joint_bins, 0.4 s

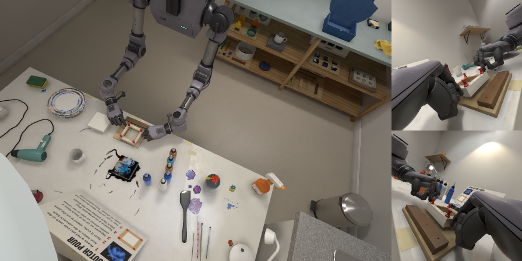R joints 9 0 81 73 -53 -64, 545 -66 783, 28 60 -75, 64 46 62, 0, tips 21 44 80, 20 44 123, 5 43 74, -11 40 67, -27 38 60. L joints 8 -1 83 71 -51 -63, 544 61 784, 31 -59 -75, -65 44 -62, 0, tips 21 -43 80, 20 -44 123, 5 -44 74, -11 -40 66, -27 -38 60. Torso joints 462. Base. Camera 978 414 1914, -47 -7 -88, -41 90 14

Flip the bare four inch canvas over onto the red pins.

124 126 156 109 120 156 0 128 128 128 128 130 128 128 128 128 128 128 128 128 128 128 124 124 155 107 119 156 0 128 128 128 128 126 128 128 128 128 128 128 128 128 128 128 128 128 128 128
